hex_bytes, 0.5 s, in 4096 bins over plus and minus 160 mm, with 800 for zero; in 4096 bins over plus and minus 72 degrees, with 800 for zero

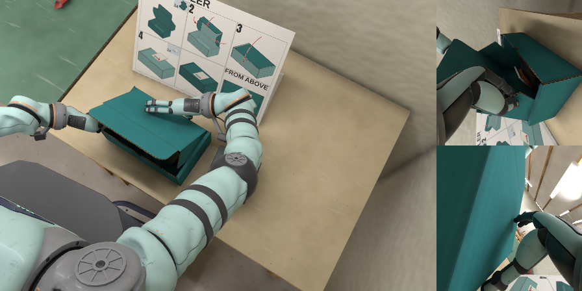R -126 947 415, -55 81 19, -83 -56 -3, 81, tips 12 -23 96, 18 102 96, 3 103 97. L -282 928 400, 39 68 62, -87 7 48, 0, tips 12 -33 103, 17 -42 104, 3 -45 101. Camera 1050, 1 95 32, 100 -1 0

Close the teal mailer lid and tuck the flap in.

81C8067F78048047FB0008008008008008008008008008008007FE800800800800FFF80C81680C8008008007FD8117F6
